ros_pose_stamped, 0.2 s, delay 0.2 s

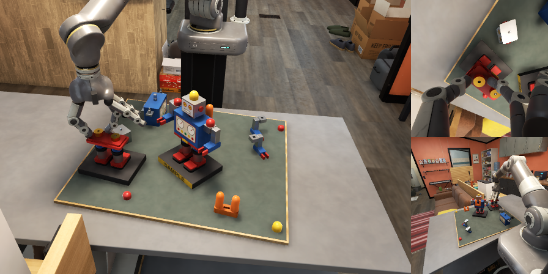R 712 -277 160, 0 0 -100, -44 90 0, 34, tips 0 -30 176, 30 123 159, 0 27 178, -30 125 157. Base. Camera 1499 43 752, -80 -1 -60, -4 100 5
pose: {position: {x: 0.7124, y: -0.2769, z: 0.1596}, orientation: {x: 0.226, y: -0.974, z: 0.002, w: 0.000}}
gripper: {position: 0.0336}
thumb: {thumb_x: 0.0000, thumb_y: -0.0296, thumb_z: 0.1755}
index: {index_x: 0.0303, index_y: 0.1229, index_z: 0.1587}
middle: {middle_x: 0.0000, middle_y: 0.0272, middle_z: 0.1780}
ring: {ring_x: -0.0303, ring_y: 0.1246, ring_z: 0.1569}
base: {forward: 0.0000, left: 0.0000, turn_left: 0.000}

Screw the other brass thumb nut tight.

pose: {position: {x: 0.7124, y: -0.2769, z: 0.1616}, orientation: {x: 0.226, y: -0.974, z: 0.002, w: 0.000}}
gripper: {position: 0.0312}
thumb: {thumb_x: 0.0000, thumb_y: -0.0263, thumb_z: 0.1757}
index: {index_x: 0.0303, index_y: 0.1253, index_z: 0.1563}
middle: {middle_x: 0.0000, middle_y: 0.0251, middle_z: 0.1777}
ring: {ring_x: -0.0303, ring_y: 0.1251, ring_z: 0.1572}
base: {forward: -0.0001, left: 0.0000, turn_left: 0.000}
